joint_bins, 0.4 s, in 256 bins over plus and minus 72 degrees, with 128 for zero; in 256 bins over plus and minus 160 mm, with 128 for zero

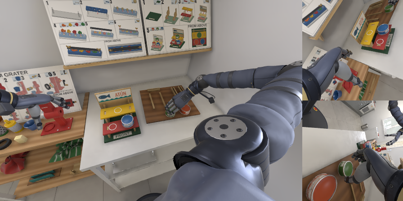R joints 59 107 -91 102 146 -52 -136, 335 -487 72, 43 0 -91, 0 100 0, 71, tips 15 3 124, 21 90 126, 4 89 125, -13 90 121, -27 92 108. L joints 80 23 -68 78 88 -70 -18, 607 17 213, 0 0 -100, -37 93 0, 96, tips 15 12 123, 21 -106 124, 4 -106 125, -13 -107 122, -28 -104 102. Torso joints 738. Base. Head -45 44. Camera 108 -58 593, 51 -51 -70, -71 -71 0

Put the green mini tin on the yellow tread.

128 123 125 124 129 131 125 195 128 128 128 128 128 128 128 129 128 128 130 128 128 129 128 128 128 128 128 128 128 128 255 128 128 128 128 128 128 128 128 128 128 128 128 128 128 128 128 128 128 128 128 128
